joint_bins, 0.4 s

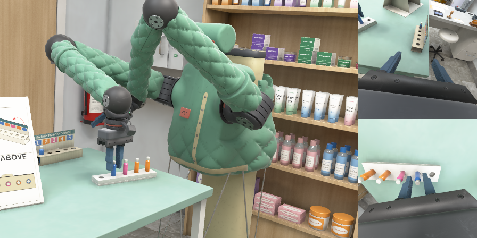R joints 110 13 -106 103 -74 75 -12, 663 152 51, 0 1 -100, 99 13 0, 28. L joints 131 -8 -113 133 67 -96 -31, 499 -156 100, 88 12 -46, 14 -99 -1, 80. Torso joints 462. Camera 1449 1197 467, -70 -69 -19, -71 70 8

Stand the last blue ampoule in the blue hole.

128 128 128 128 128 128 128 23 128 128 128 128 128 128 128 186 128
